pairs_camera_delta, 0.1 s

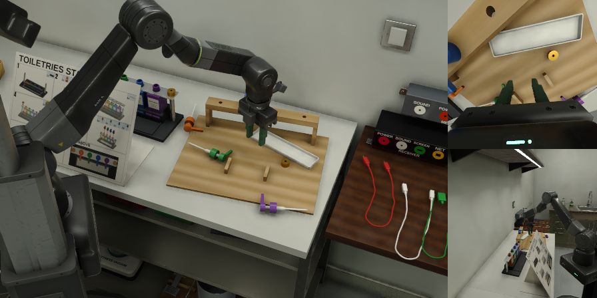R 94 -35 1758, -2 74 67, 70 49 -52, 39. Base. Camera 2095, 1 -74 -67

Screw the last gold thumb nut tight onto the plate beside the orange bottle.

position x=+46 y=+22 z=-8 rotation rx=-0.3 ry=-3.1 rz=-3.3 | base forward=+0 left=+0 turn_left=+0.0
